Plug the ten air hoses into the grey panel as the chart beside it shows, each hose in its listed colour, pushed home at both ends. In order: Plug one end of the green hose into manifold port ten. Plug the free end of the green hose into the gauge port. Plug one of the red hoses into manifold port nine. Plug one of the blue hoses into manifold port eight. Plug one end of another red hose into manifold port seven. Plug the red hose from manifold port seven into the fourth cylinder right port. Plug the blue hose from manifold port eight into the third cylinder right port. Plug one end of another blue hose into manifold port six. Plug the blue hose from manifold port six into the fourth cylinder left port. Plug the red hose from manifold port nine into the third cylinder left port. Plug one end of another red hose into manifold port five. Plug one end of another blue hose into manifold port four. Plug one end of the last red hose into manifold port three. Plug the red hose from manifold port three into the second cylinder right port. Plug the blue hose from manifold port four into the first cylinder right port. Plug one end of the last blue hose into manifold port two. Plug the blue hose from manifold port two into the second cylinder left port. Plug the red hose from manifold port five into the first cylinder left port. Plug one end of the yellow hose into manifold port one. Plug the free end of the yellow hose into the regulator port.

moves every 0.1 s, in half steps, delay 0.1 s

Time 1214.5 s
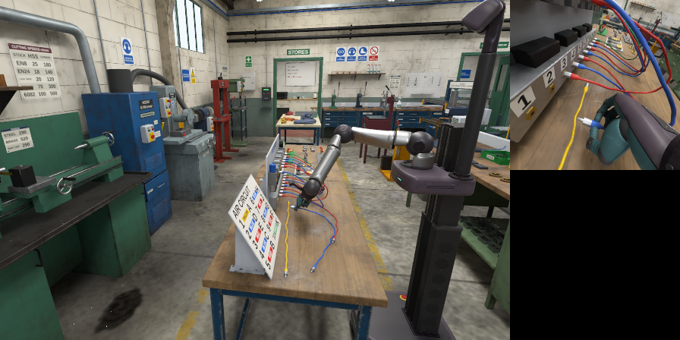C518 R553671599463592511528500596002t518535605i519558606m507545562r490543555l478542551e616570612

R470464547499488496500t501509496e518480524
R465474544499490496500e514490519
R464484534499492498500
R469492522
R476496511
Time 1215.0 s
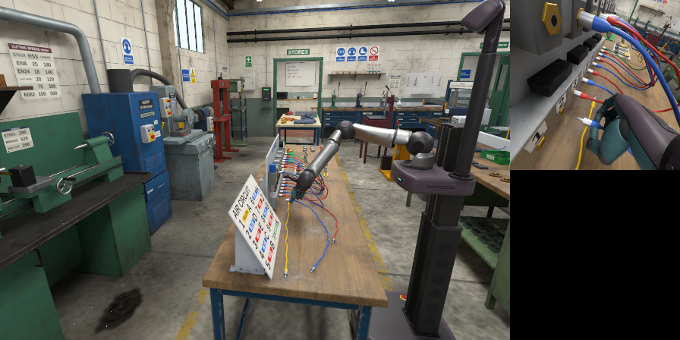C518 R547665608465593508521500598002t518535606i518558607m507545562r490543555l478542551e620565616

R485498505
R490498501
hold
hold
hold
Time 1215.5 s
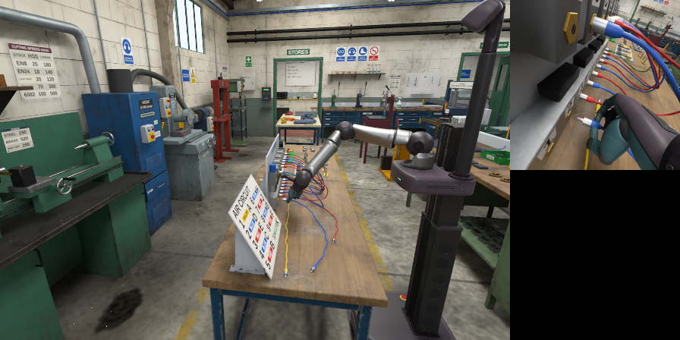C518 R543665609465593508521500598002t518535606i518558607m507545562r490543555l478542551e619566615

hold
R500498500
R496496499
R489494499
R487494498
R487494500
R487496500
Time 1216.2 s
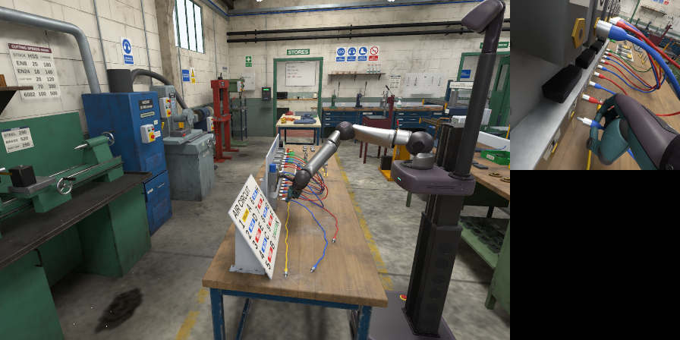C518 R542665608465593508521500598002t518535606i518558607m507545562r490543555l478542551e618567614

R488496502499500504500
R489496499500500508500
R492496500501500510500
R494496500503500510500
Rt501510495i502490495
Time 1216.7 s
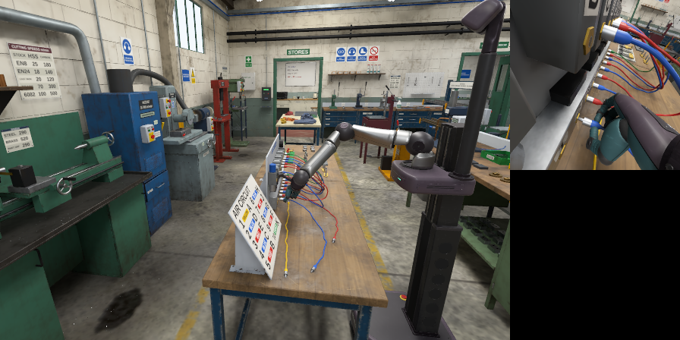C518 R539664608462592508521500598002t518535606i518558607m507545562r490543555l478542551e618567613

Rt501512494i502488494
Rt502515492i503487493
Rt502516491i503485492
Rt503518490i504483490
Rt503520488i504481488
